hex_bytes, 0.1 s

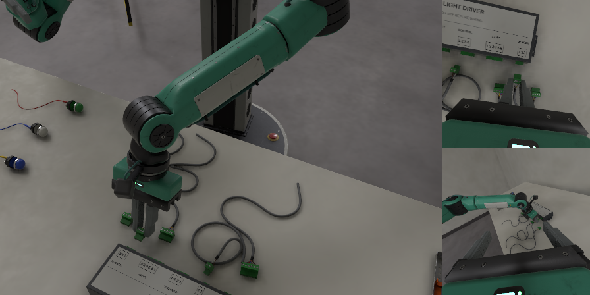R -299 375 726, 67 31 -67, -73 15 -66, 110. L -139 658 433, -14 95 -28, -90 -1 44, 14. Camera 695, 0 72 69, 100 0 0

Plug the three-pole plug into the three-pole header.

80080080180080080000081C7FE81C800800800FFF
